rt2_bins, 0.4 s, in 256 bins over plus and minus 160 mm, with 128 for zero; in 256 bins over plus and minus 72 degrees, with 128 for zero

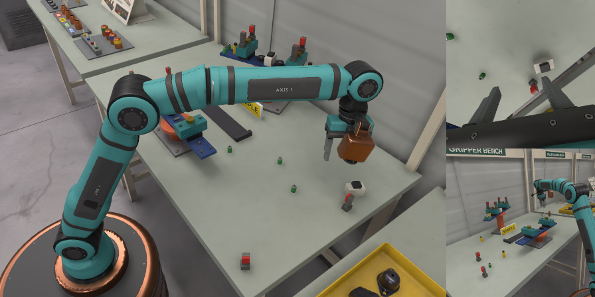R 818 -331 131, -8 -13 -99, 89 -46 -1, 72. Base. Camera 221 -806 787, 32 67 -67, 90 -44 0

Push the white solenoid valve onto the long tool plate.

0 147 109 91 127 128 134 89 128 128 128
